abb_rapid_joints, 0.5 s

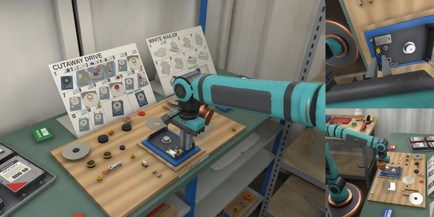R joints 13 -10 114 0 76 87, 535 -107 60, 0 0 -100, 98 -17 0, 13. Base. Camera 170 556 647, 50 -71 -51, -81 -58 1
MoveAbsJ [12.8,-10.1,114.0,0.2,75.9,87.2], vmax, fine, tool0;
g_MoveTo 13.0;
Set_base [0.0,0.0,0.0];

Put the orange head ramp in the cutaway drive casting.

MoveAbsJ [8.8,-2.1,103.0,0.1,78.9,87.6], vmax, fine, tool0;
g_MoveTo 22.0;
Set_base [0.0,-0.1,0.0];
